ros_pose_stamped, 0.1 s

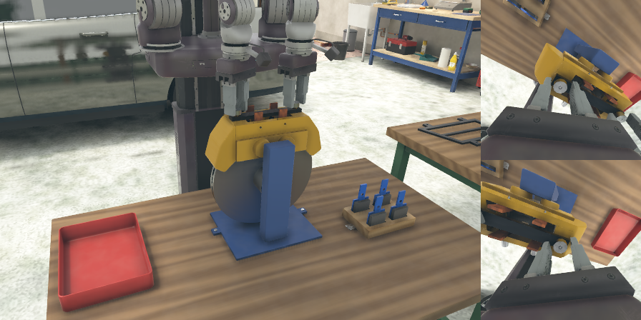R 374 -77 1067, 0 0 -100, 53 -85 0, 38. L 373 87 1068, 0 0 -100, 37 -93 0, 38. Base. Camera 1196 -398 1377, -82 33 -46, 37 93 1
right_pose: {position: {x: 0.3738, y: -0.0774, z: 1.0675}, orientation: {x: 0.961, y: 0.276, z: 0.002, w: 0.001}}
right_gripper: {position: 0.0384}
left_pose: {position: {x: 0.3727, y: 0.0866, z: 1.0678}, orientation: {x: -0.982, y: -0.187, z: 0.000, w: 0.000}}
left_gripper: {position: 0.0377}
base: {forward: 0.0000, left: 0.0000, turn_left: 0.000}

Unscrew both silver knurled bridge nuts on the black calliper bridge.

right_pose: {position: {x: 0.3730, y: -0.0768, z: 1.0633}, orientation: {x: 0.961, y: 0.276, z: 0.004, w: 0.001}}
left_pose: {position: {x: 0.3731, y: 0.0865, z: 1.0645}, orientation: {x: -0.982, y: -0.187, z: -0.002, w: -0.001}}
